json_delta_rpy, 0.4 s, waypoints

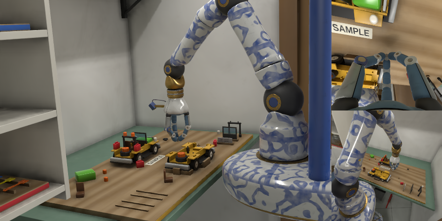R 467 -115 74, 2 -1 -100, -34 -94 0, 7, tips 0 -12 146, 11 6 146, -9 5 146. Base. Camera -203 1212 471, 46 -86 -20, -89 -46 -6

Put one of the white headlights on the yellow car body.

{"arm": {"position": {"x": -55.3, "y": 30.3, "z": 26.4}, "rotation": {"roll": 0.0, "pitch": 0.2, "yaw": 0.0}, "grip": 0.00, "thumb": {"thumb_x": 0.0, "thumb_y": 7.4, "thumb_z": -3.8}, "index": {"index_x": -11.2, "index_y": -6.1, "index_z": -6.3}, "middle": {"middle_x": 10.6, "middle_y": -5.8, "middle_z": -6.5}}, "base": {"forward": 0.1, "left": 0.1, "turn_left": 0.0}}
